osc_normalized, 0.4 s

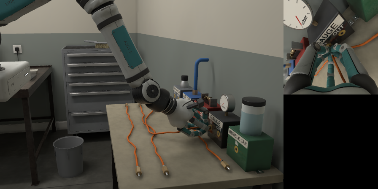R 775 -114 47, 82 12 -55, -57 22 -80, 7, tips 0 -10 141, 11 -4 144, 9 9 145, -7 10 144, -11 -3 145. Base. Camera 411 -897 384, 18 95 -26, 98 -19 0

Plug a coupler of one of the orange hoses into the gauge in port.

[0.052, 0.001, 0.007, 0.000, 0.000, 0.000, 1.00, 0.000, 0.000, 0.000, 0.000, 0.000, 0.000, 0.000, 0.000, 0.000, 0.000, 0.000, 0.000, 0.003, -0.001, -0.006, 0.000, 0.000, 0.000]
